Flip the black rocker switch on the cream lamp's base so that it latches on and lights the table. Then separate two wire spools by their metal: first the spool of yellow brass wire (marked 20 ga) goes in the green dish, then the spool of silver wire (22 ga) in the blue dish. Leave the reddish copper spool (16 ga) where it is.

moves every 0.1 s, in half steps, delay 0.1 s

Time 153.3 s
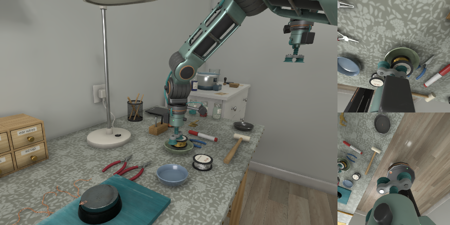C516 R612501433500600500597500523040e674431402 L508572413500600500550500587000e549458386

L501516498
L500510500500500500530
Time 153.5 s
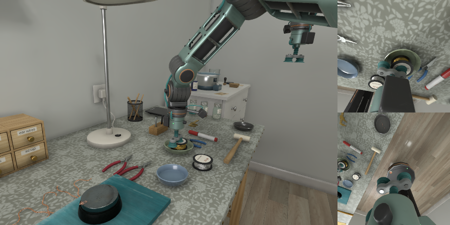C516 R612501433500600500597500523040e673431402 L509574413500600500550500587000e549460387

L500504500
hold
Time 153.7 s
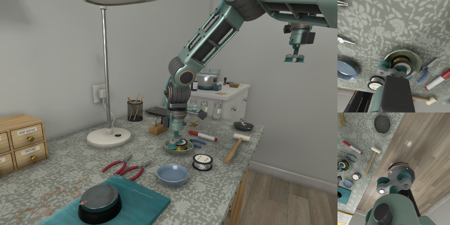C516 R612501433500600500597500523040e673431402 L508575413501600502550498587000e548461387

hold
hold
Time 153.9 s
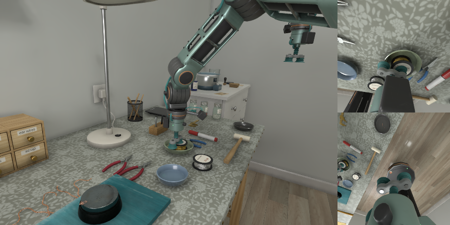C516 R612501433500600500597500523040e673431402 L508575413501600501550499587040e548461387

hold
hold
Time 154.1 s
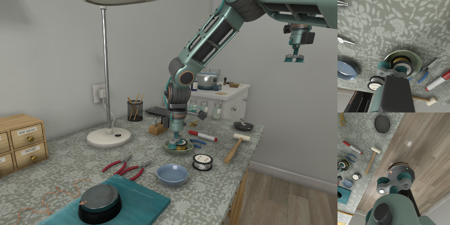C516 R612501433500600500597500523040e673431402 L509575413500600500550500587040e548462387

hold
L500480500
L503456500
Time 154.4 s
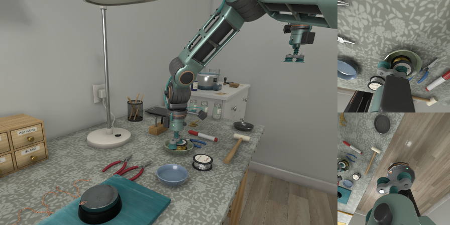C516 R612501433500600500597500523040e673431402 L509575413500600500550500587040e548462387

L511434493
L521426484e536438488
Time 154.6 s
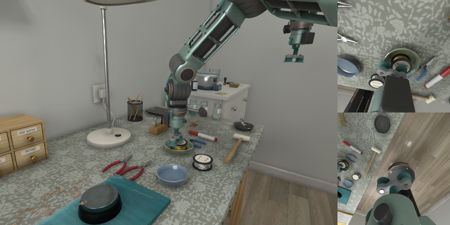C516 R612501433500600500597500523040e673431402 L509571413500600500550500587040e549458386

L544434469
L562452456
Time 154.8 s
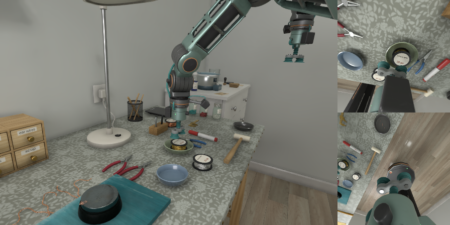C516 R612501433500600500597500523040e673431402 L511563411500600500550500587040e553451385

L572472448
L572490448
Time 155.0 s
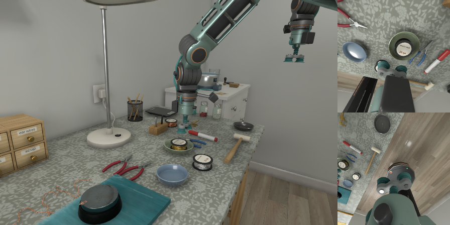C516 R612501433500600500597500523040e673431401 L517558407500600501550500587040e559445384

L562506456
L551516464
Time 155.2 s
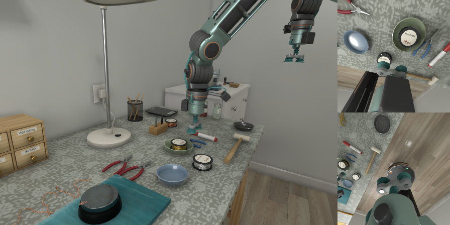C516 R612501433500600500597500523040e673431401 L525557401499600501550500587040e565441383

L533526475
L517530488
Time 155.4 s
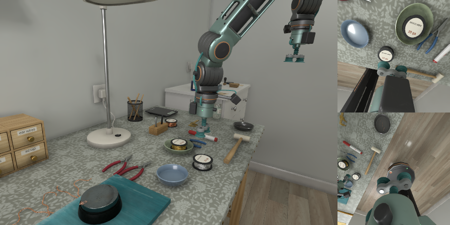C516 R612501433500600500597500523040e673431401 L530558397499600500550500587040e569440383

L507528495
L501522498
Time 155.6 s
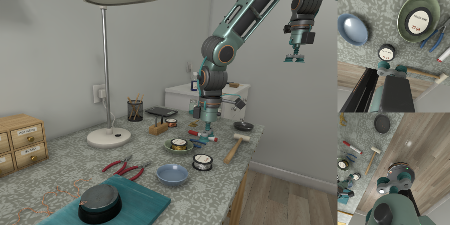C516 R612501433500600500597500523040e673431401 L532561396500600500550500587040e569442384

L500512500
L500506500
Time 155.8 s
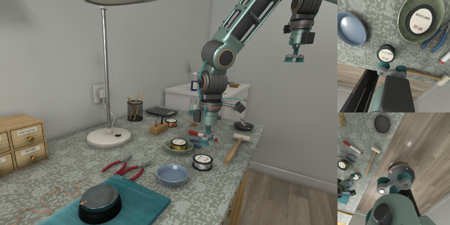C516 R612501433500600500597500523040e673431402 L532564396500600500550500587040e568444385

hold
hold
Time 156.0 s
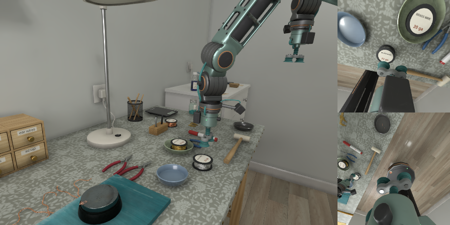C516 R612501433500600500597500523040e673431402 L532565396500600500550500587040e568445385

hold
L500514497
L498528496
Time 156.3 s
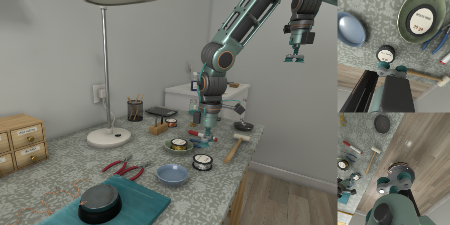C516 R612501433500600500597500523040e673431402 L532565396500600500550500587040e568445385

L498538496
L498538499500500500460e496534515
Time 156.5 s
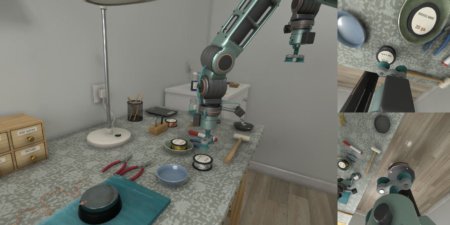C516 R612501433500600500597500523040e673431402 L532568395500600500550500587040e567447386

L500532500
L501526498
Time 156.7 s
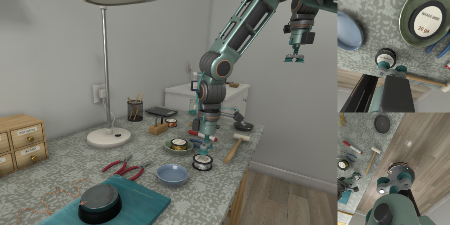C516 R612501433500600500597500523040e673431402 L532572395500600500550500587040e566451388

L501522498
L500518500
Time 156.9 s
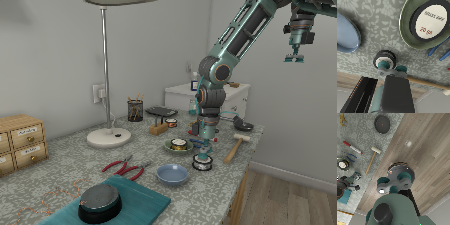C516 R612501433500600500597500523040e673431402 L532575395500600500550500587000e566453389

L500510500
hold
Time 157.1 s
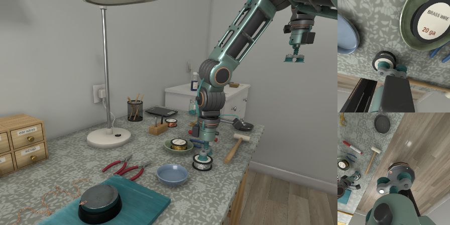C516 R612501433500600500597500523040e673431402 L532576395499600499550501587000e566455389

hold
L500488500
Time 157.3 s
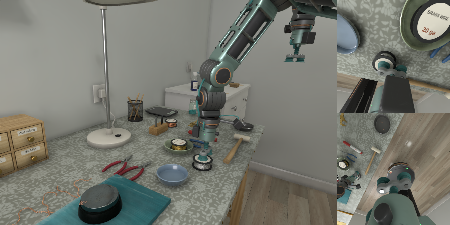C516 R612501433500600500597500523040e673431402 L532576395499600499550502587000e566455390

L498466499
L493438496
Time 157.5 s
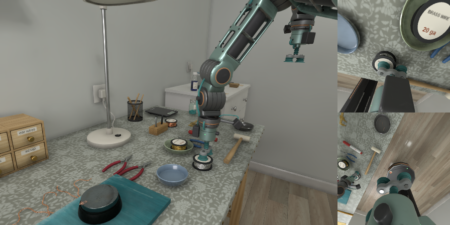C516 R612501433500600500597500523040e673431402 L532576395499600498550503587000e567454389

L485420487
L463422472
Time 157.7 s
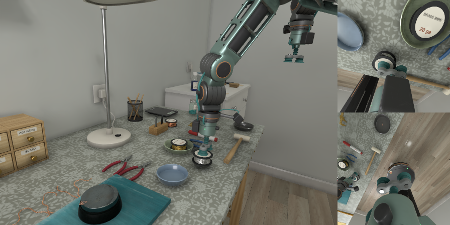C516 R612501433500600500597500523040e673431402 L531570395498600498550503587000e568449387

L442438457
L428464449e446474474
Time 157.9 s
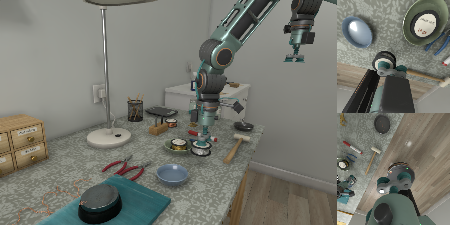C516 R612501433500600500597500523040e673431402 L528561392498600498550503587000e567442384

L425484446e438492480
L433500452
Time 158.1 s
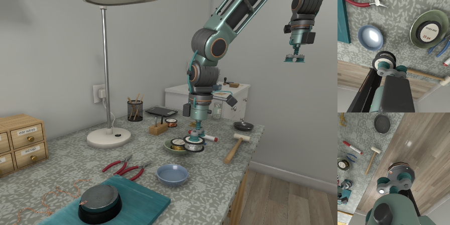C516 R612501433500600500597500523040e673431402 L521557387499600498550502587000e562439381

L443508459
L462518471
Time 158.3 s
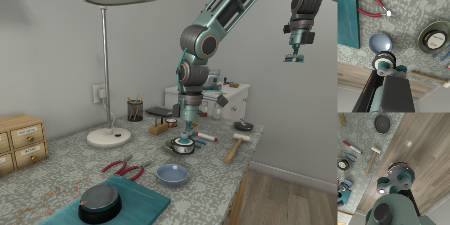C516 R612501433500600500597500523040e673431401 L514557381499600498550502587000e556440380

L478524482
L491524492
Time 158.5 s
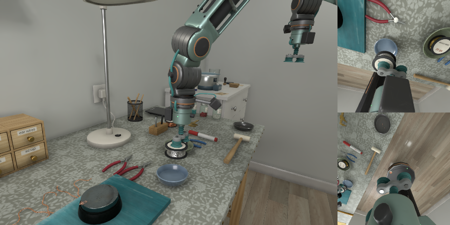C516 R612501433500600500597500523040e673431401 L509558378499600498550502587000e552441380

L498518499
L500512500507500498500
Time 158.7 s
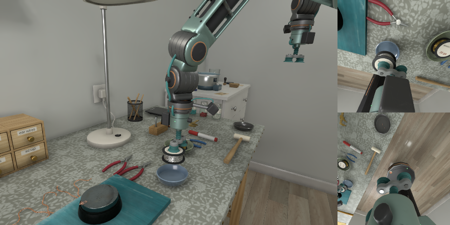C516 R612501433500600500597500523040e673431401 L508561377499600498550502587000e550444380

L500506500508500496500
hold
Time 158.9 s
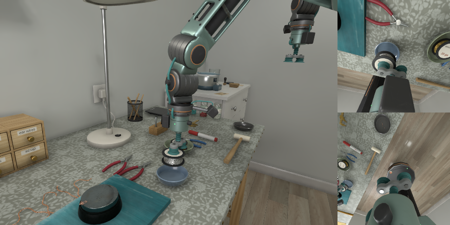C516 R612501433500600500597500523040e673431401 L508563377499600498550502587000e549445380

hold
L502500501505500497500
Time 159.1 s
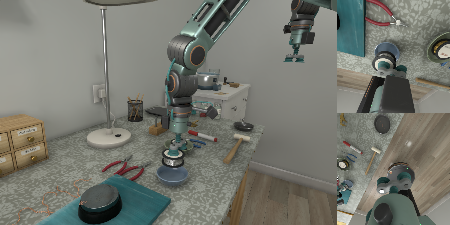C516 R612501433500600500597500523040e673431401 L508563377499600499550501587000e548445380

hold
hold
L500498500505500497500
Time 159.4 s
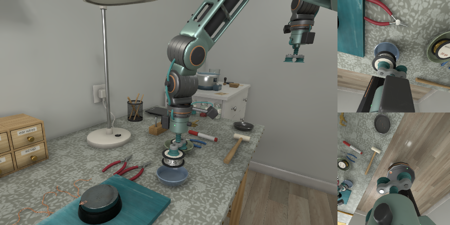C516 R612501433500600500597500523040e673431401 L508563377500600499550501587000e548445380

L498508499
L500524497
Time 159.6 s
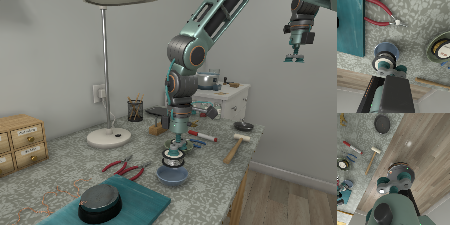C516 R612501433500600500597500523040e673431401 L508563377500600500550500587000e548445380

L501538498
L501544498
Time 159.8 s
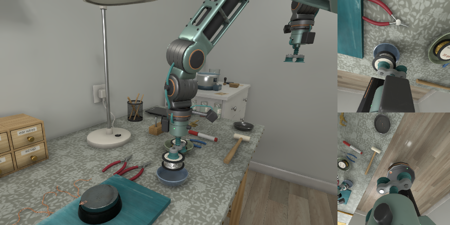C516 R612501433500600500597500523040e673431401 L508566377500600500550500587000e547447381

L501538498
L501530498
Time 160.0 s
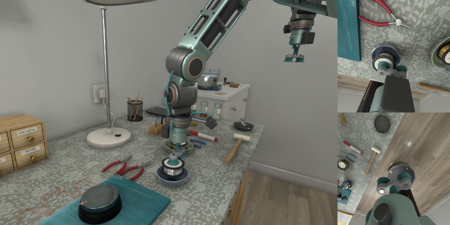C516 R612501433500600500597500523040e673431401 L508571377500600499550501587000e546450382

L500518500
L500512500
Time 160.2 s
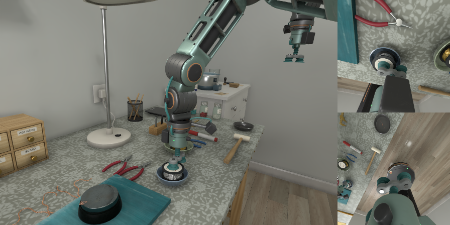C516 R612501433500600500597500523040e673431401 L508574377500600499550501587000e544453382

L500508500500500500530
hold
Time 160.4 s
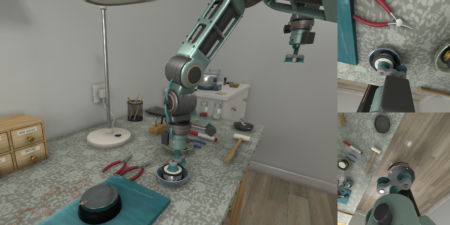C516 R612501433500600500597500523040e673431401 L508575377500600499550501587000e544455383

L502500501504500498500
hold
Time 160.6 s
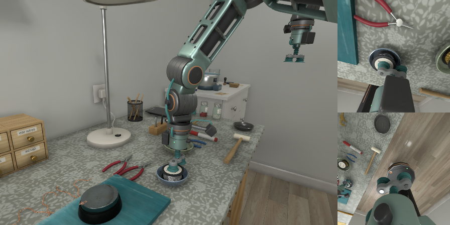C516 R612501433500600500597500523040e673431401 L508575377499600498550502587040e545455383

L498500499
hold
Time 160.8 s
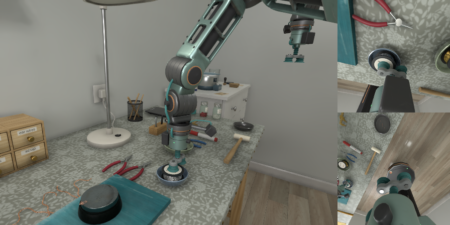C516 R612501433500600500597500523040e673431402 L508575377500600500550500587040e544455383

hold
hold
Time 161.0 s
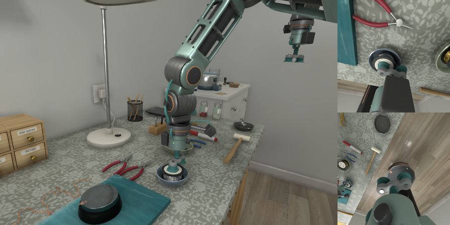C516 R612501433500600500597500523040e673431401 L508575377500600500550500587040e544455383

L500478500
L501456498e519464495
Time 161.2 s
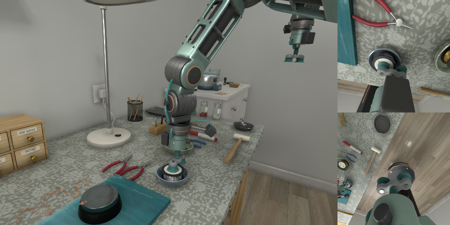C516 R612501433500600500597500523040e673431401 L508575377500600500550500587040e543455383

L509432492
L520418482
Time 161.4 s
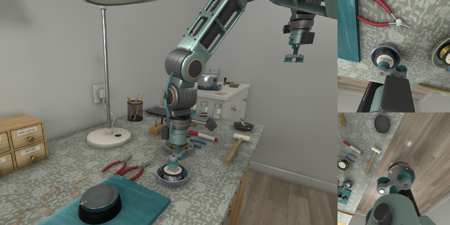C516 R612501433500600500597500523040e673431402 L508569376500600500550500587040e545451382

L531414469
L542420459
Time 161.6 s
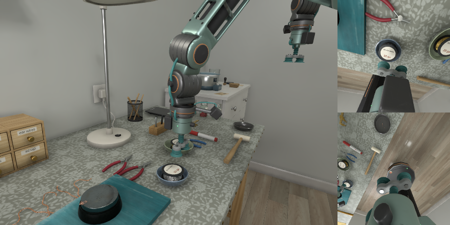C516 R612501433500600500597500523040e673431402 L511560374500600501550500587040e549444380

L544436456
L540450458
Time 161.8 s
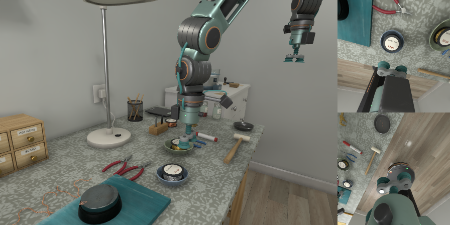C516 R612501433500600500597500523040e673431402 L516552370500600501550499587040e553436377

L534464466
L527474473
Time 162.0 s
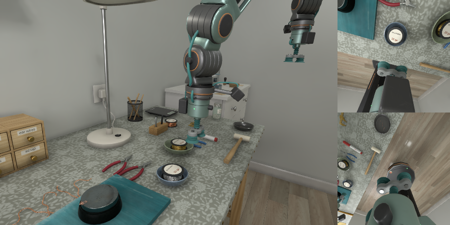C516 R612501433500600500597500523040e673431402 L520548365500600501550499587040e557430374

L516486484
hold
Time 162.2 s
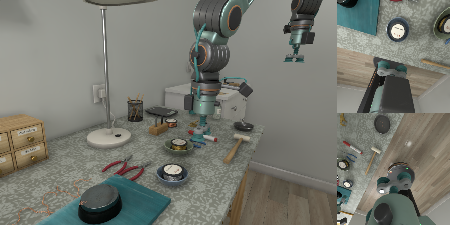C516 R612501433500600500597500523040e673431402 L522545363500600501550499587040e560427372

hold
hold
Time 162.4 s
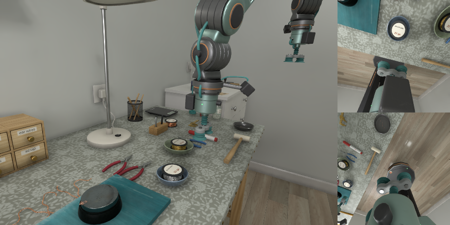C516 R612501433500600500597500523040e673431402 L523545363500600500550500587040e561427372

hold
hold
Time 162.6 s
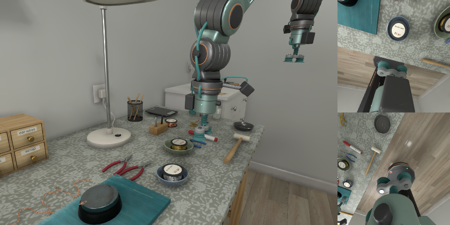C516 R612501433500600500597500523040e673431402 L522545363500600500550500587040e561427372

hold
hold
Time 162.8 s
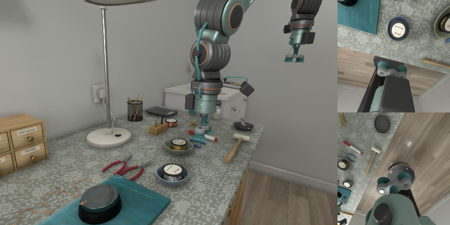C516 R612501433500600500597500523040e673431402 L523545363500600500550500587040e561427372

hold
hold
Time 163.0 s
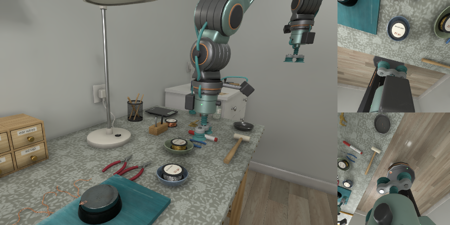C516 R612501433500600500597500523040e673431402 L523545363500600500550500587040e561427372

hold
hold
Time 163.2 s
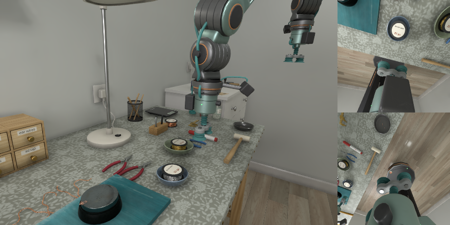C516 R612501433500600500597500523040e673431402 L522545363500600500550500587040e561427372

done
